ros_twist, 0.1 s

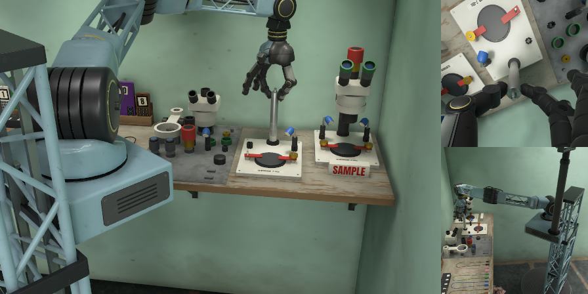R 868 234 192, 0 0 -100, -14 99 0, 18, tips 0 -23 175, 30 95 176, 0 19 177, -30 95 177. Base. Camera -305 -753 717, 62 66 -43, 73 -69 -1

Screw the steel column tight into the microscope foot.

twist: {linear: {x: 0.005, y: 0.002, z: -0.002}, angular: {x: -0.02, y: 0.03, z: -1.54}}
gripper: {position: 0.003}
thumb: {thumb_x: 0.000, thumb_y: 0.000, thumb_z: 0.000}
index: {index_x: 0.000, index_y: 0.000, index_z: 0.000}
middle: {middle_x: 0.000, middle_y: 0.000, middle_z: 0.000}
ring: {ring_x: 0.000, ring_y: 0.000, ring_z: 0.000}
cmd_vel: {linear: {x: 0.000, y: 0.000}, angular: {z: 0.00}}
